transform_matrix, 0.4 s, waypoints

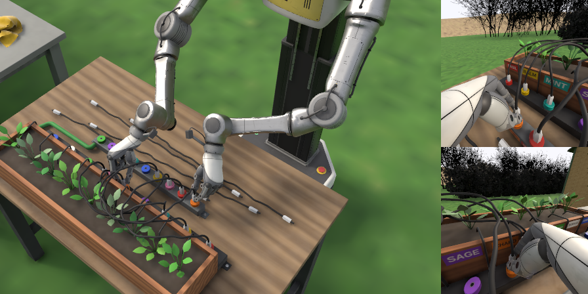R 823 -147 79, 40 39 -83, 77 -63 7, 0, tips 17 40 134, 17 63 135, 7 49 67, -11 46 60. L 723 72 78, 45 -24 -86, -50 -87 -2, 1, tips 17 -40 134, 17 -64 135, 7 -49 67, -11 -47 60. Base. Camera 1364 639 1340, -52 -38 -77, -61 79 2
right matrix: 0.496 0.770 0.402 0.823 0.665 -0.634 0.394 -0.147 0.558 0.072 -0.827 0.079; gripper: 0.000; thumb: 0.017 0.040 0.134; index: 0.017 0.063 0.135; middle: 0.007 0.049 0.067; ring: -0.011 0.046 0.060
left matrix: 0.739 -0.500 0.451 0.723 -0.437 -0.866 -0.243 0.072 0.512 -0.018 -0.859 0.078; gripper: 0.001; thumb: 0.017 -0.040 0.134; index: 0.017 -0.064 0.135; middle: 0.007 -0.049 0.067; ring: -0.011 -0.047 0.060
base: 0.000 0.000 0.000

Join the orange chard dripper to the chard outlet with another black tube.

right matrix: 0.506 0.763 0.401 0.823 0.658 -0.643 0.392 -0.146 0.557 0.066 -0.828 0.070; thumb: 0.022 0.080 0.112; index: 0.025 0.023 0.112; middle: 0.007 0.049 0.068; ring: -0.011 0.047 0.060
left matrix: 0.738 -0.500 0.454 0.722 -0.438 -0.866 -0.242 0.073 0.514 -0.020 -0.858 0.069; gripper: 0.000; thumb: 0.020 -0.062 0.125; index: 0.021 -0.041 0.125
